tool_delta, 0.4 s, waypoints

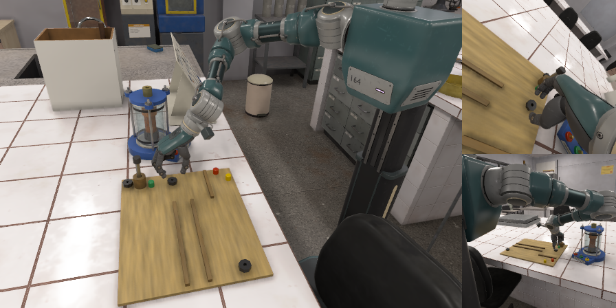R -146 585 785, 0 100 0, -97 0 -26, 41, tips 15 19 124, 24 75 125, 6 75 125, -10 41 66, -21 39 59. Base. Camera 644, 2 55 84, 100 -4 0

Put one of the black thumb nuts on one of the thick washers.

R499505532500499499499t500501500i500500500m500501500r500500500l500500500
